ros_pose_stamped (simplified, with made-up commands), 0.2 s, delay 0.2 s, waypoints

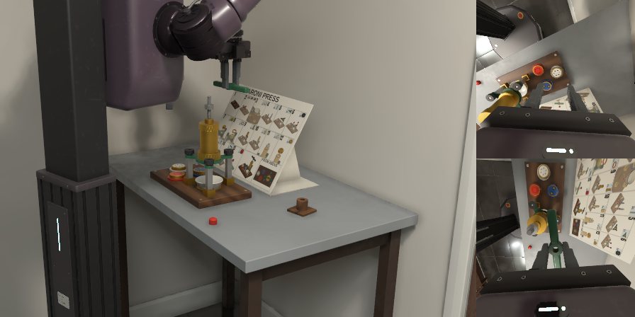R 401 -36 334, 0 0 -100, 98 -18 0, 27. L 387 201 243, -1 0 -100, 72 70 -1, 47. Base. Camera -910 -1163 630, 74 61 -29, 64 -76 2
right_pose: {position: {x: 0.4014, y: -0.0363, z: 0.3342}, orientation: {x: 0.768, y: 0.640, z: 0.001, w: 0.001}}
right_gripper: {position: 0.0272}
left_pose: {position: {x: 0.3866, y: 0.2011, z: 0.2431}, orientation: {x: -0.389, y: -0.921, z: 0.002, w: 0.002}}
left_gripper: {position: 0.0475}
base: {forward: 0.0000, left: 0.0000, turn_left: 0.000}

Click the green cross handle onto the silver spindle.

right_pose: {position: {x: 0.3680, y: -0.0100, z: 0.3449}, orientation: {x: 0.796, y: 0.605, z: 0.000, w: 0.001}}
right_gripper: {position: 0.0003}
left_pose: {position: {x: 0.3866, y: 0.2005, z: 0.2431}, orientation: {x: -0.391, y: -0.921, z: 0.001, w: 0.002}}
base: {forward: 0.0002, left: 0.0000, turn_left: 0.000}
